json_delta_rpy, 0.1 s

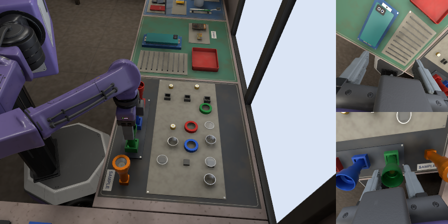R 299 -408 109, 0 0 -100, -34 -94 0, 49. L 581 82 230, 0 0 -100, 0 -100 0, 94. Base. Camera 224 -873 722, 26 60 -75, 94 -35 4

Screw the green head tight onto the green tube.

{"right": {"rotation": {"roll": 0.0, "pitch": 0.0, "yaw": -5.7}}}
